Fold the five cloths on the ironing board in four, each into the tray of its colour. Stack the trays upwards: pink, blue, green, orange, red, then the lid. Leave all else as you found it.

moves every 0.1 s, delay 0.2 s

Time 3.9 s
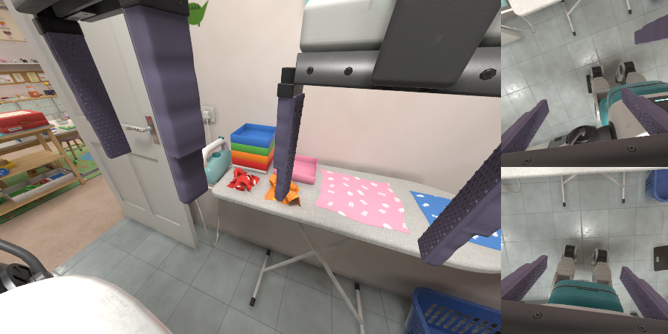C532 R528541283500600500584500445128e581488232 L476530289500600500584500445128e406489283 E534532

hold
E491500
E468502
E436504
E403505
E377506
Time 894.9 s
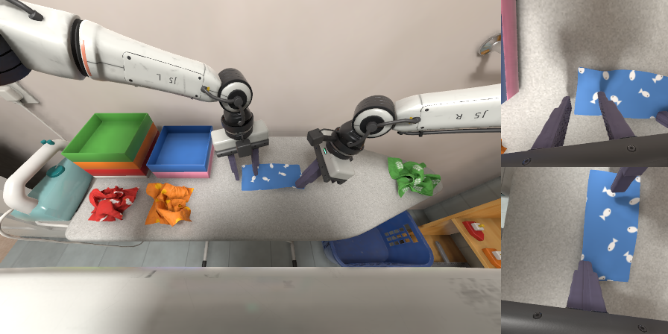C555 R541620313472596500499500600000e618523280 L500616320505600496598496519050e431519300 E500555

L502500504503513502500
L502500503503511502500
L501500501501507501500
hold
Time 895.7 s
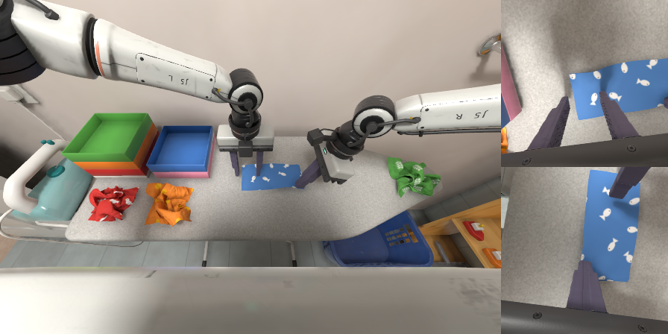C555 R541621313472596500499500600000e618523280 L501616321502600499600498500053e434519301 E500555

L500509499
L501512498501500500500
L501511499
L501506500
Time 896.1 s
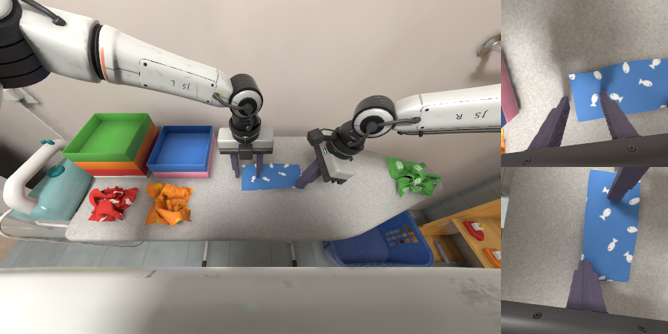C555 R541620313472596500499500600000e618523280 L501620320502600500600498500053e434521301 E500555

L501502500
hold
hold
hold
L500502500
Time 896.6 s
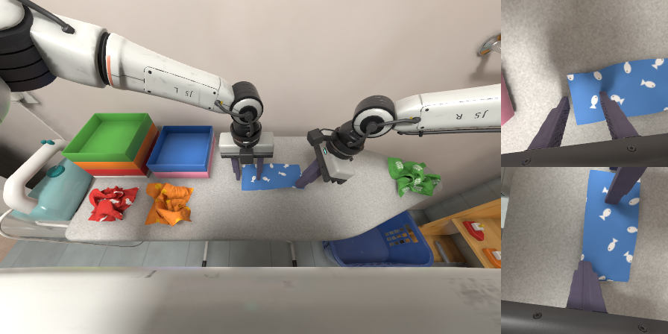C555 R541621313472596500499500600000e618523280 L501621320502600500600498500053e435522302 E500555

L500504500
L500505500
hold
hold
L500504500
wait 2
L500504500500499501493
L501504500
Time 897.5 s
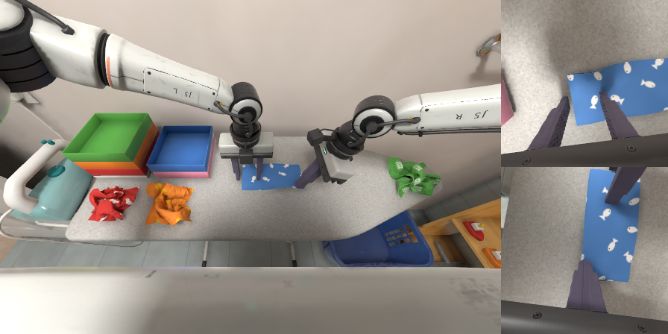C555 R541621313472596500499500600000e618523280 L501622320502600501600498501053e435522302 E500555

L503504500500500500486
L504504500
L503503500499500501486
L503503500
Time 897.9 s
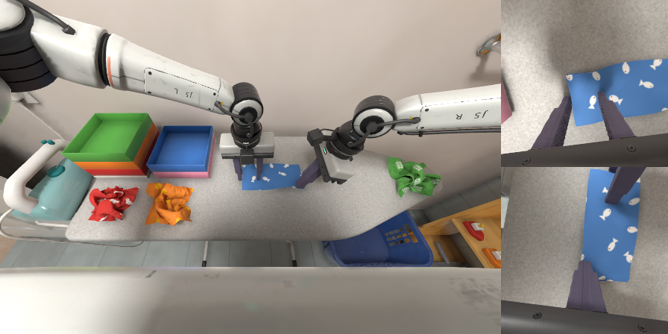C555 R541621313472596500499500600000e618523280 L502621320502600501600497501035e435522302 E500555

L505504500500500500490
L506504500500500499500
L506504500500500499490
L506503500499500499490
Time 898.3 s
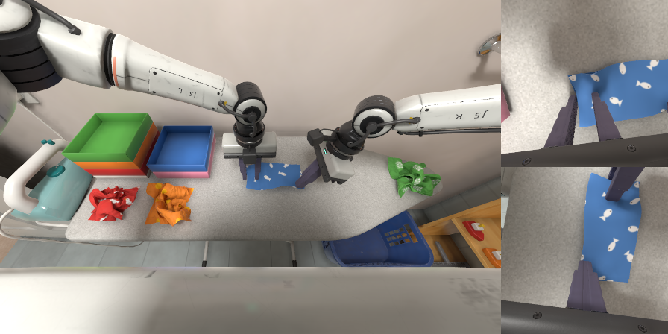C555 R541621313472596500499500600000e618523280 L504621321502600501600498501020e436522302 E500555

L506504499499500499491
L506504499500500498500
L506504499500501498492
L505504499500500499492
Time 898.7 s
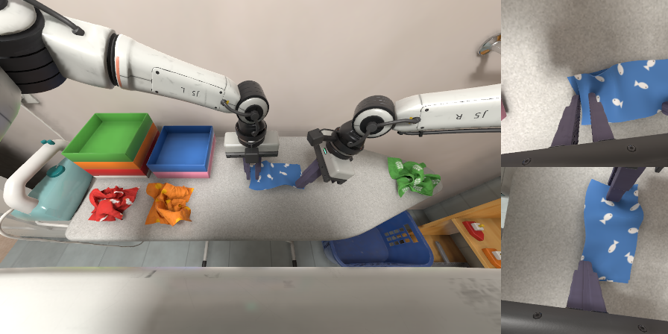C555 R541621313472596500499500600000e618523280 L505621321504600501600496501013e437522302 E500555

L504505498499500500495
L504505498499500499495
L503507498
hold
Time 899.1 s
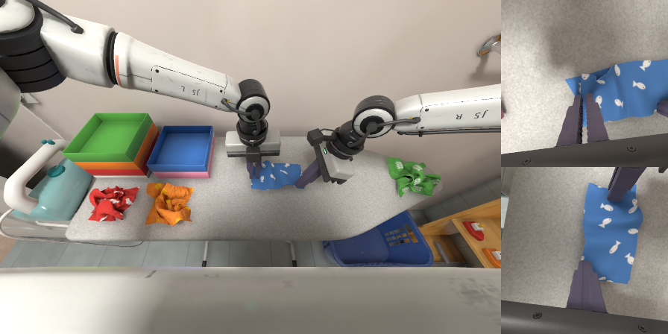C555 R541621313472596500499500600000e618523280 L506620321505600502600495502008e437522302 E500555

hold
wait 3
L498499499
L495499498499501501500
L491502498498501502500
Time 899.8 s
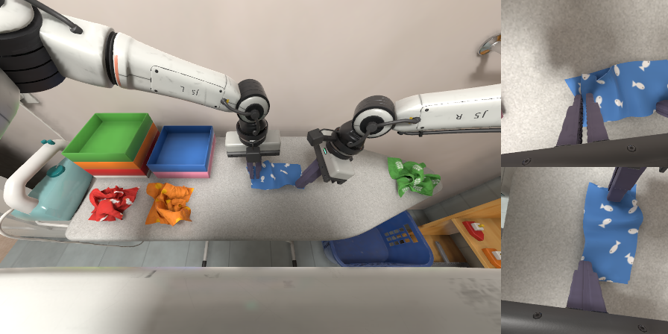C555 R541620313472596500499500600000e618523280 L506619321505600501600495501005e436522302 E500555

L489503498498501503500
L487503498
L486503499499500503490
L486504499499500503500
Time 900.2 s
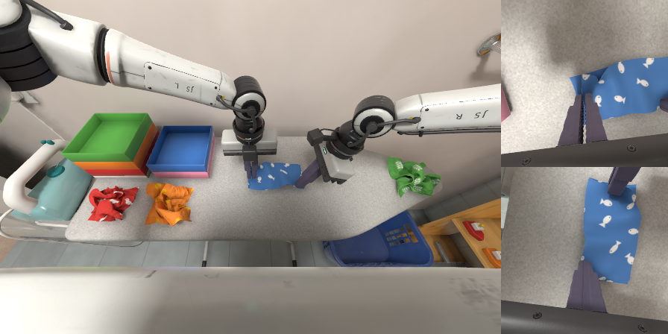C555 R541620313472596500499500600000e618523280 L502619320503600500600497500005e434521301 E500555

L488504500499500503500
L491504500
hold
hold
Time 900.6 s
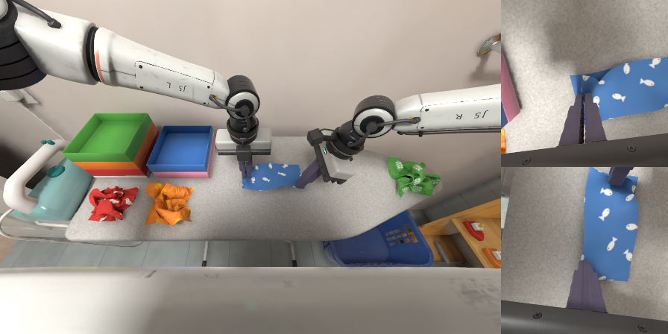C555 R541621313472596500499500600000e618523280 L499619320502600500600498500004e432521301 E500555

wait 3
L493504500500500503510
L491502500500500504512
L490503500
L494503500500500502504
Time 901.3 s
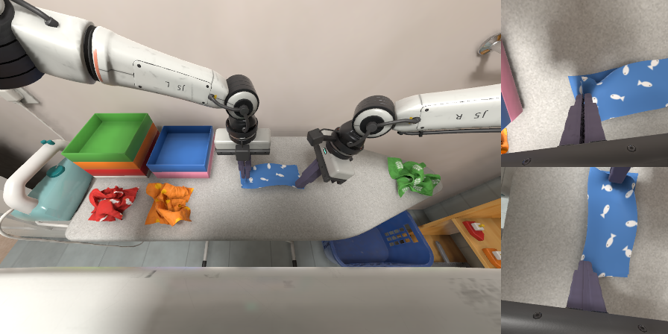C555 R541621313472596500499500600000e618523280 L497619320500600500600500500015e432520301 E500555

L494502500
L495502500
L495503501
L495504501500500500504
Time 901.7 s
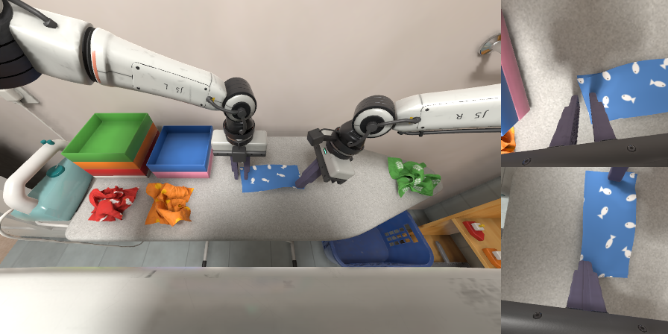C555 R541620313472596500499500600000e618523280 L495620320498600500600502500019e431520301 E500555

L495504500
L496503500
hold
hold
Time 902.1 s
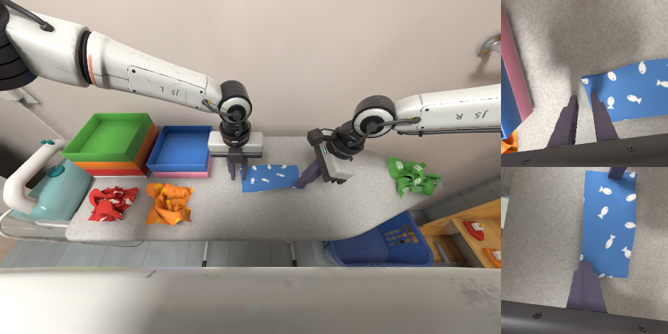C555 R541620313472596500499500600000e618523280 L493621320498600500600502500023e430521301 E500555

hold
L501494501500499499505
L504487501500499498513
L508483501
L512483501500500500521
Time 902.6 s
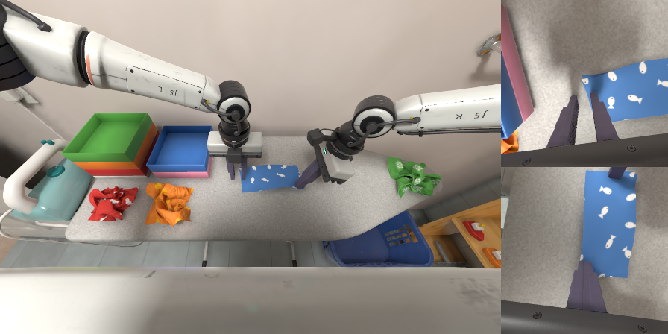C555 R541620313472596500499500600000e618523280 L493619320499600500600501501023e429520300 E500555

L516485501
L518486501500500500507
L520489501e517494500
L519492501
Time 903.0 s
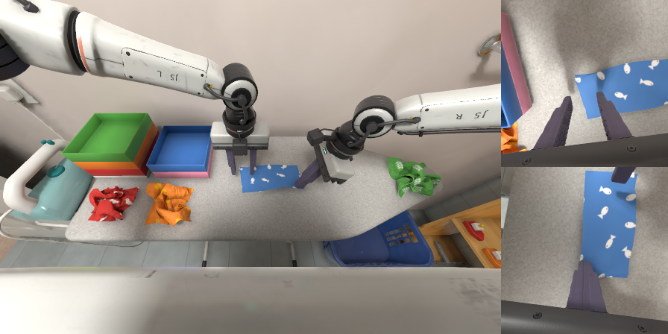C555 R541620313472596500499500600000e618523280 L499612321500600500600500501051e433517300 E500555

L512496500
hold
hold
hold
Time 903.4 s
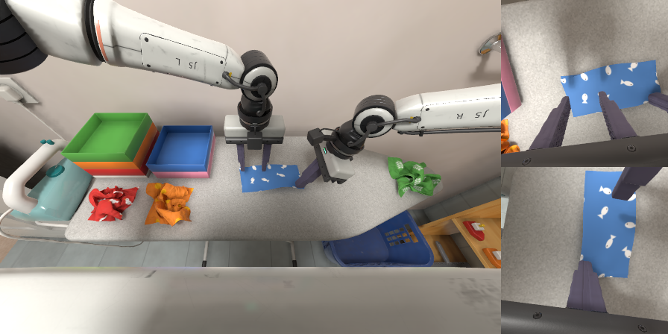C555 R541620313472596500499500600000e618523280 L505609321500600500600500501051e438516300 E500555

R504494500500501501500 L506500500
R508487501500501503500 L511499500500499500497
R511483502500500504500 L514499500
R512484501500500504510 L516500499500499500500
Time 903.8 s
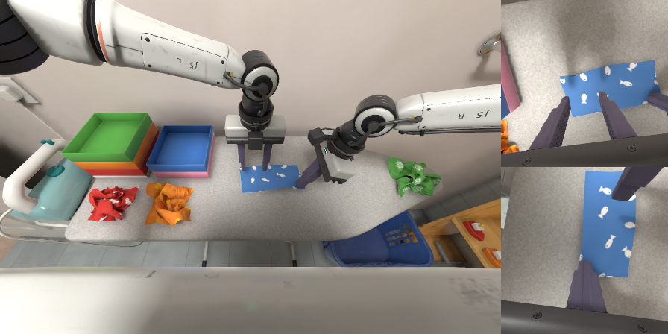C555 R542618313470596500500500600000e621523276 L508609321500600500600500501051e440516300 E500555

R514487502500500506507 L517500499500498500500
R516490503500500508512 L519501499500498499497
R519492503500500509500 L521502500500498499500
R521492504500500510511 L523503500
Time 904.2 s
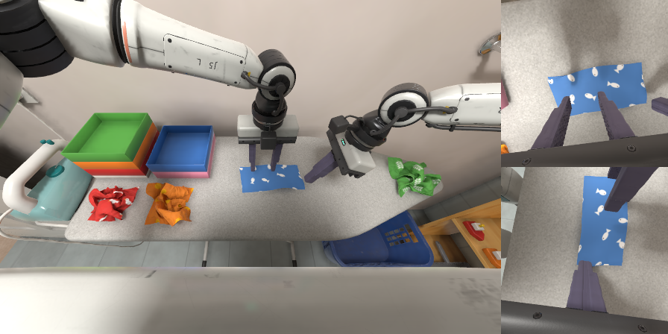C555 R548612314463593500500500600000e628525267 L514609320500600500600500503045e447518301 E500555

R522492505500500511500 L524505500500499500500
R522493505499500511507 L524507499500498500500
R521494505500500511500 L522508499
R519496505500500511511 L520509500501498500500
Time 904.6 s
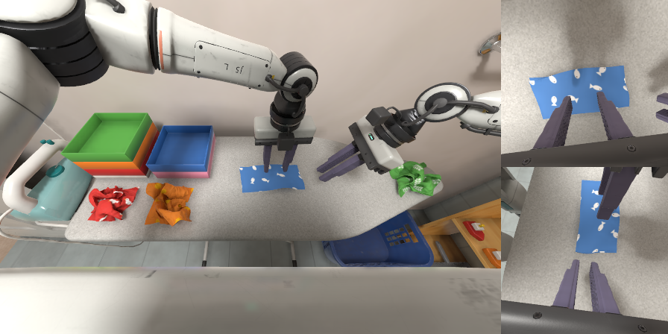C555 R557608315449586500500500600026e635532256 L524610320500600499600500506045e456521301 E500555

R515497505500500509500 L517510500
R512499505500500506513 L515510501
R509499505500500503500 L512513501
R507500504 L509514500
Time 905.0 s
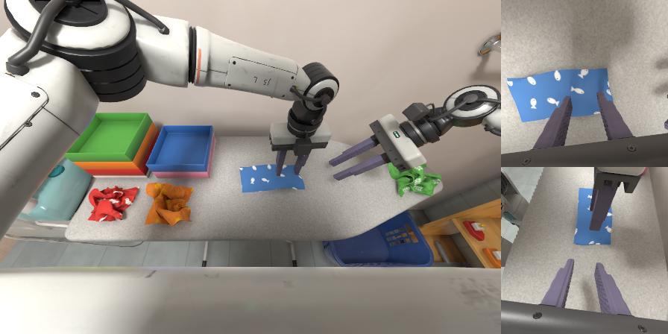C555 R565607318436577500500500600050e637535252 L533615320500600500600500508045e464525300 E500555

R504500502 L505509500
hold
hold
hold
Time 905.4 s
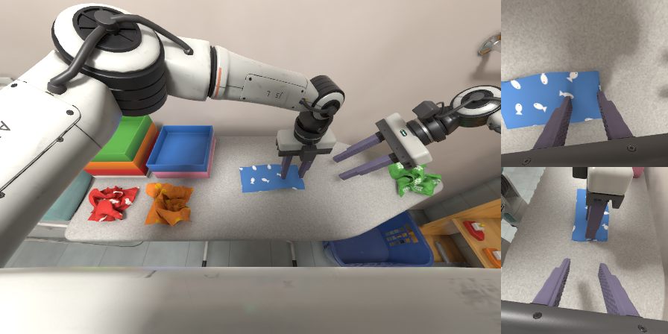C555 R567606319436576500500500600050e637535252 L536619320500600500600500508045e467528299 E500555

L499503499
L498507499500499500500e500500500
hold
hold
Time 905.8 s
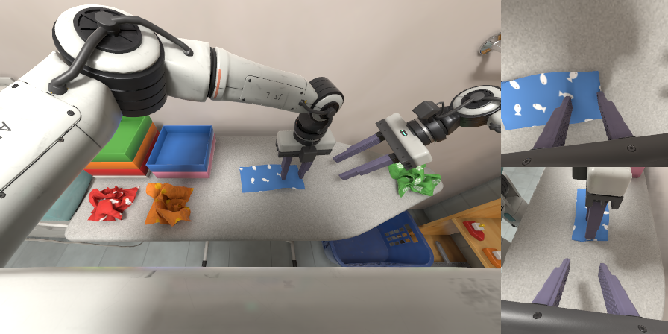C555 R567607319436577500500500600050e637535252 L535620320500600500600500508045e467528299 E500555

L500500500500500500497
L500500500500500500496
L500500500500500500508
hold
hold
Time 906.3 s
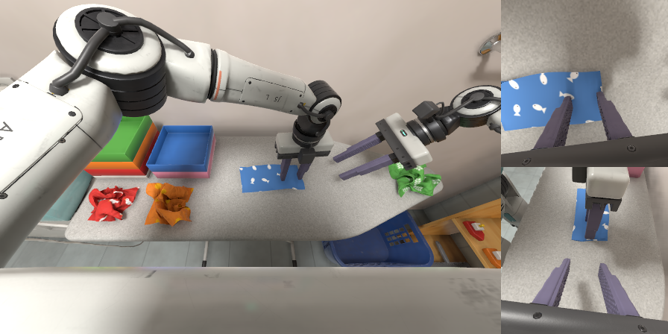C555 R567607319436577500500500600050e637535252 L535621320500600500600500509041e467528299 E500555

hold
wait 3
L500501500
L500503500
L500504500
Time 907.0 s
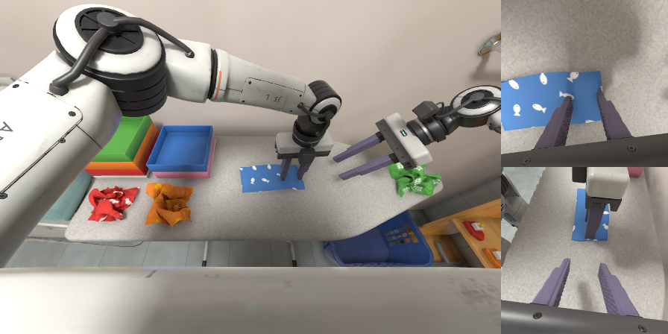C555 R567607319436577500500500600050e637535252 L535621320500600500600500509043e467528299 E500555

L500504500
hold
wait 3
L500504500499500500495
hold
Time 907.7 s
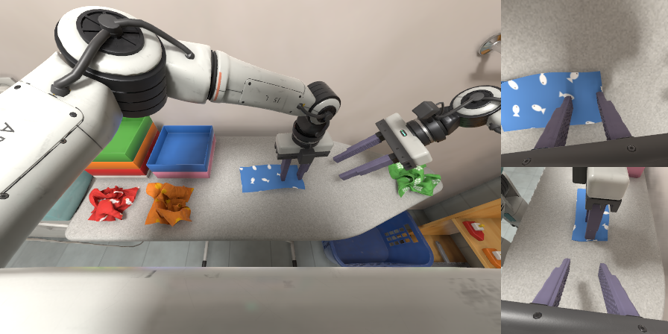C555 R567607319436577500500500600050e637535252 L535621320500600500600500509043e467529299 E500555

L500504500500500500500
hold
hold
hold
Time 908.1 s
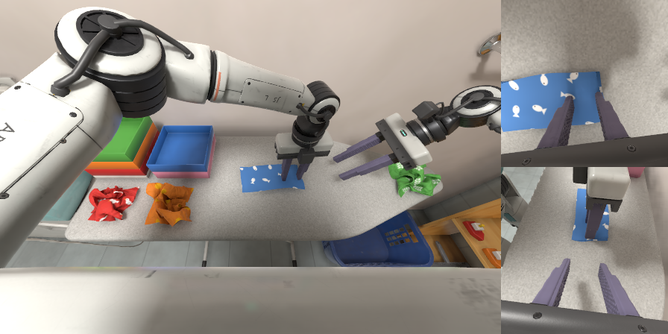C555 R567607319436577500500500600050e637535252 L535621320501600500600499509038e467529300 E500555

L499504500500500501493
hold
hold
hold
L499504500499500500494
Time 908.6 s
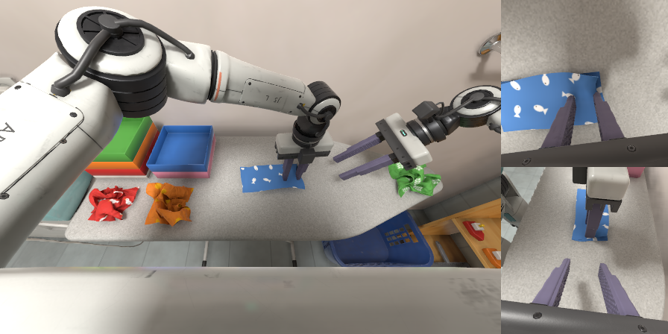C555 R567607319436577500500500600050e637535252 L535621320501600500600499509032e467529299 E500555

hold
hold
hold
hold
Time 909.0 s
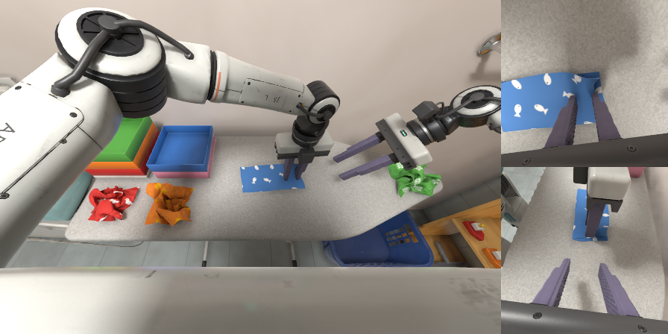C555 R567607319436577500500500600050e637535252 L536621320501600500600499509026e467529300 E500555

hold
L499504500500500501506
hold
hold
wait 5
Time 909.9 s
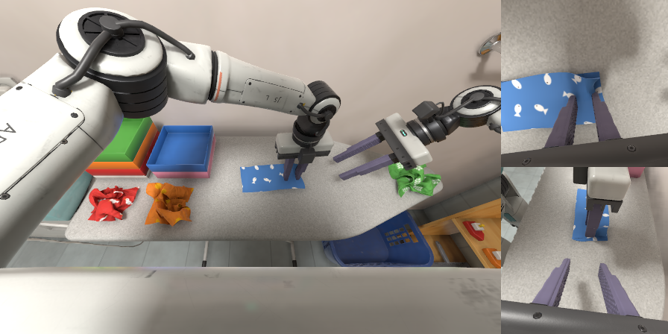C555 R567607319436577500500500600050e637535252 L535621320501600500600499509031e467529299 E500555

L499504499500500500507
hold
hold
hold
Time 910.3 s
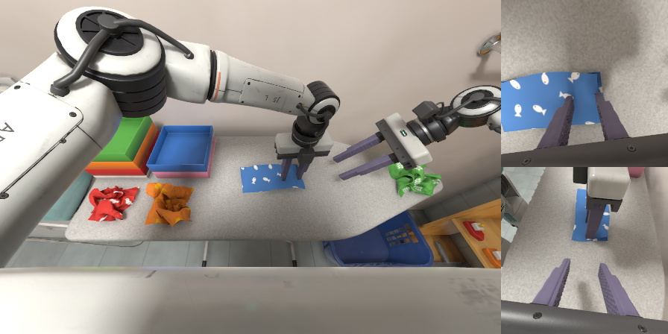C555 R567607319436577500500500600050e637535252 L535621320501600500600499509039e467529300 E500555

L500504499500500501507
hold
hold
L500504500499501500500
hold
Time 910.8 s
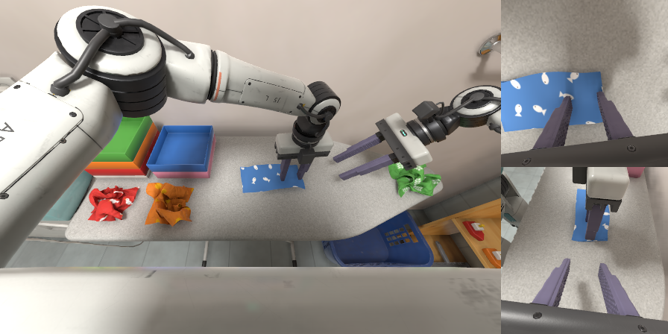C555 R567607319436577500500500600050e637535252 L535621320500600500600500509045e467529299 E500555

hold
hold
L500500500
Le496512503
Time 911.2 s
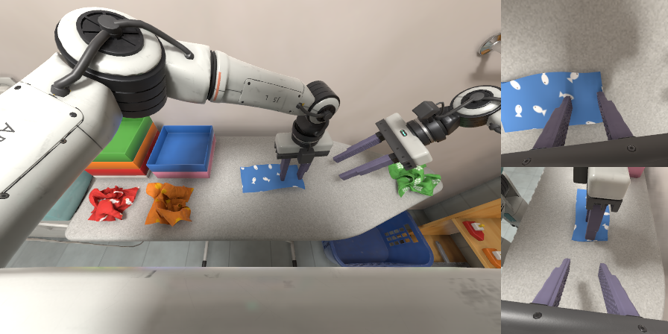C555 R567607319436577500500500600050e637535252 L535621320500600500600500508045e467529300 E500555

Le491523505
Le491524504
L500501500e494524503
Re500500500 Le495525501
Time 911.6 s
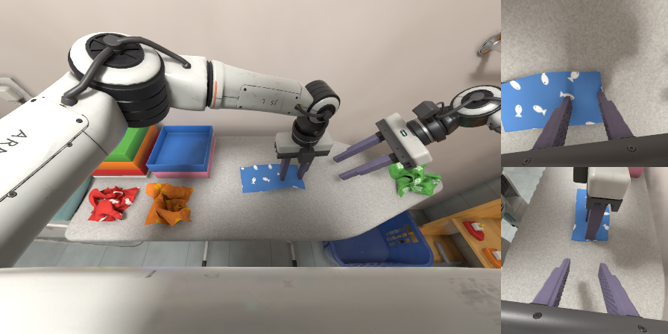C555 R567606319436577500500500600050e637535252 L535621320501600500600499508046e464536301 E500555

L501499500
L502497499500499500500
L505497499500499501500
L507499499500498502500
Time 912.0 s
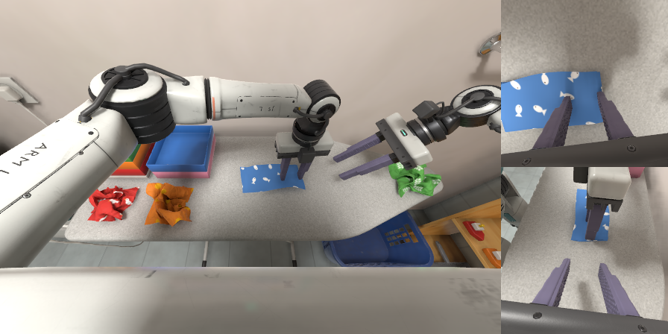C555 R567606319436577500500500600050e637535252 L536620320500600500600500509046e463542301 E500555

L508500500500498502500e516505496
L508500500500498502500e513509495
L507502499500498502500e512508495
L504503500e509506497
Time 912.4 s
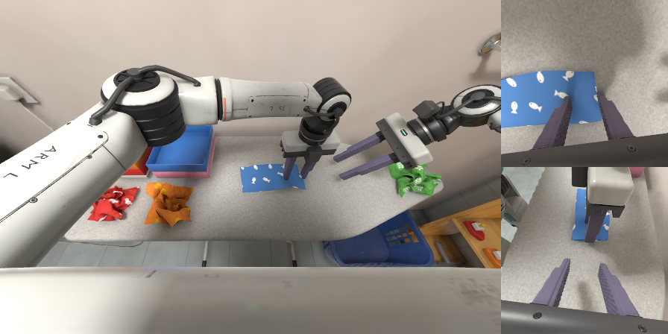C555 R567607319436577500500500600050e637536252 L539620320497600499599503512046e469544299 E500555

R500501500 L502503500
hold
hold
hold
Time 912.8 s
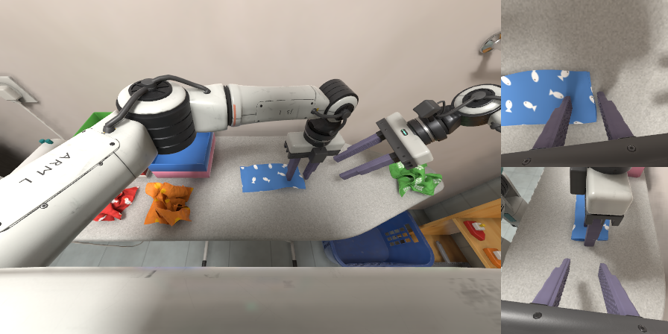C555 R567606319436577500500500600050e637535251 L540620320496600499599504513046e471545298 E500555

hold
L500502500
L500504500e500507499
L500506500
L500506500e500509499
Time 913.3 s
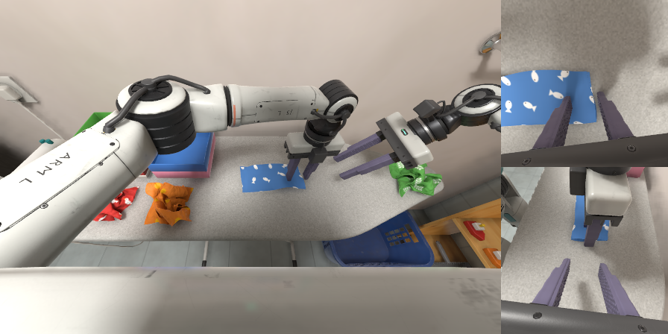C555 R567606319436577500500500600050e637535252 L540621320496600499599504513046e471546298 E500555

hold
hold
hold
L499506500500500500495
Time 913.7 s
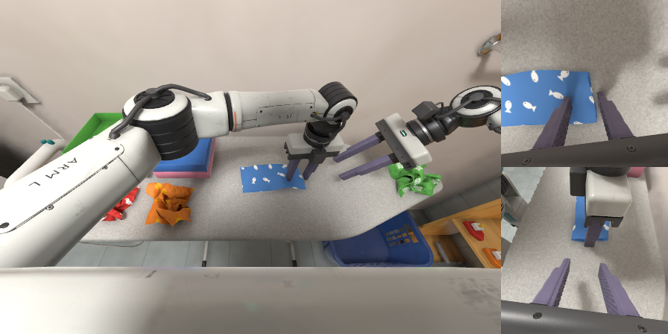C555 R567607319436577500500500600050e637535252 L540621320496600500599504513046e471548298 E500555

L498505500500500501500
L496505500499500501489
L495505500499500501500
L496505500500500501493
L495505499
L496505499500500501500
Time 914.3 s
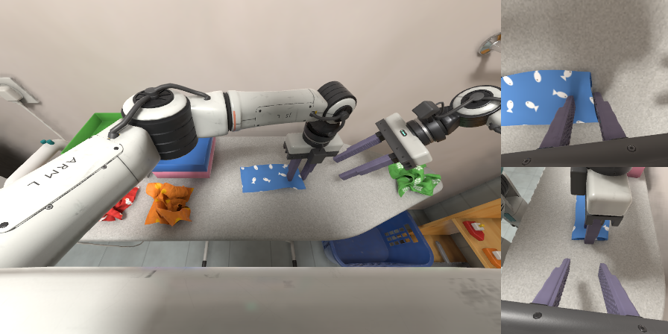C555 R567606319436577500500500600050e637535252 L539621320495600499599505513030e471548298 E500555

hold
hold
L497505500499500501496
L496505500499500501492
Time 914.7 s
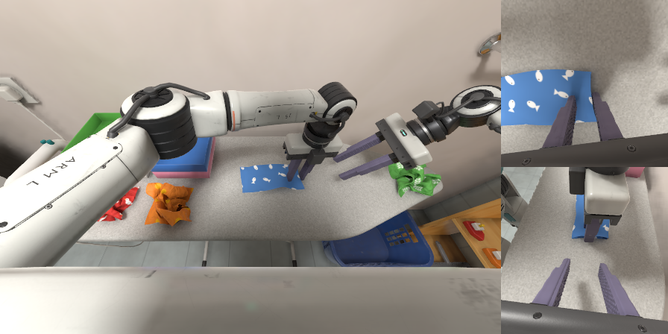C555 R567607319436577500500500600050e637535252 L539621320494600500599506513030e471548298 E500555

L495504500
L494505500500499502493
L494505500
L494505500499500502492
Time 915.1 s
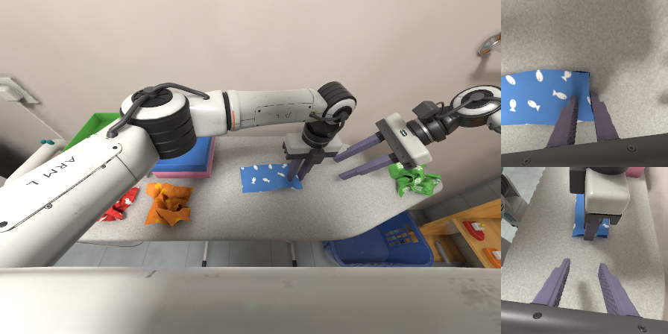C555 R567606319436577500500500600050e637535252 L538621320494600499599506513019e471548299 E500555

L493504500
L493505501
hold
hold
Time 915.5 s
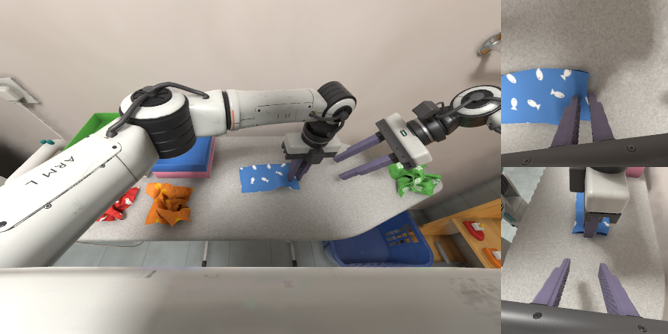C555 R567607319436577500500500600050e637535252 L537621319493600499599507512016e470548299 E500555

hold
L498500501500500501490
L496499501
L495500501500499501494
L495499501500499501494
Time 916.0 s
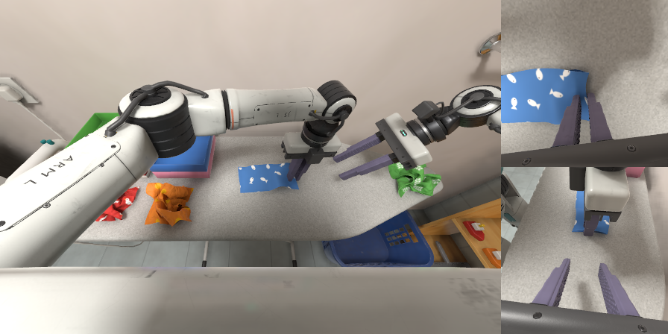C555 R567607319436577500500500600050e637535252 L536620319492600499599508512013e470547299 E500555

L497498500500500500494
L499499501
L499499501
L498498500
